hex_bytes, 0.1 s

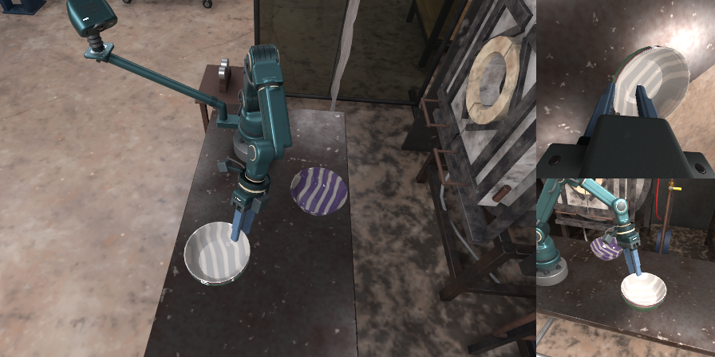R -56 739 387, -21 94 -28, -63 -35 -69, 30. Camera 1480, 1 80 59, 100 -1 0

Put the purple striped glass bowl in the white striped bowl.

800800800800800800A16
